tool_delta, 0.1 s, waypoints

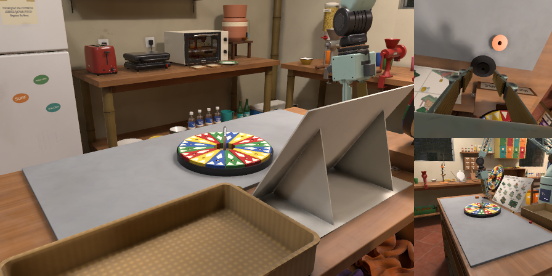R 482 354 1049, 11 98 -15, 81 0 59, 66. Base. Camera 431, 0 34 94, 100 1 0

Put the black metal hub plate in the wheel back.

R499499504500501499500 B500500500
